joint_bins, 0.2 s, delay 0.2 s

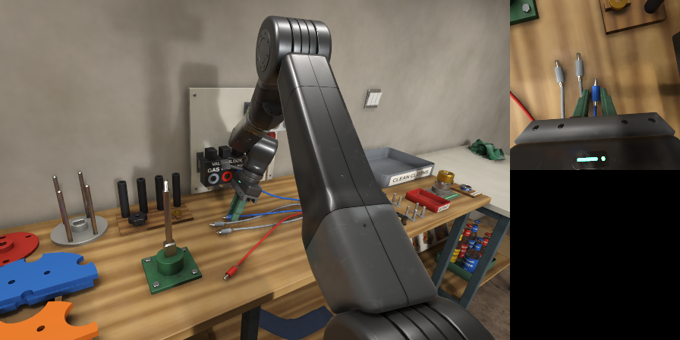R joints 9 60 62 24 63 -108, 660 -72 896, 1 36 -93, 100 -4 0, 20. Torso joints 520. Camera -17 212 1360, 82 -42 -39, -43 -90 7

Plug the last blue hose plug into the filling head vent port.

128 128 128 128 128 128 1 128
